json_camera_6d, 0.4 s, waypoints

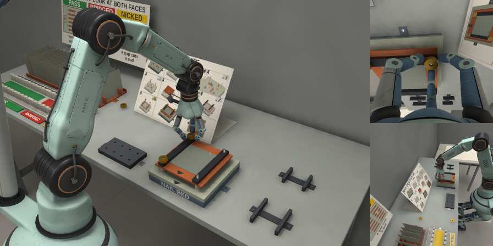R 22 41 1283, 4 83 55, 94 -22 26, 37, tips 0 -26 147, 23 13 147, -23 13 147. Base. Camera 853, -4 -83 -56
{"arm": {"position": [0.022, 0.041, 1.283], "rotation": [-0.339, -0.510, 0.791, 0.940, -0.222, 0.259], "gripper": 0.037, "thumb": [0.000, -0.026, 0.147], "index": [0.023, 0.013, 0.147], "middle": [-0.023, 0.013, 0.147]}, "base": [0.000, 0.000, 0.000]}

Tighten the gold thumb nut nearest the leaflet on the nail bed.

{"arm": {"position": [0.022, 0.040, 1.283], "rotation": [-0.337, -0.511, 0.791, 0.941, -0.221, 0.258], "gripper": 0.026, "thumb": [0.000, -0.021, 0.147], "index": [0.019, 0.010, 0.147], "middle": [-0.018, 0.010, 0.147]}, "base": [0.000, 0.000, 0.000]}
